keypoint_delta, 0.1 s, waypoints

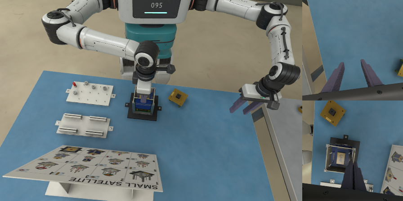R 17 597 360, 0 100 0, -8 0 -100, 2. L 451 614 333, 0 100 0, -100 0 8, 52. Base. Camera 1603, 7 86 51, 100 -8 0

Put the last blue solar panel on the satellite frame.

R500532500500500495501500504 L500500501500500498500499498 B500500500
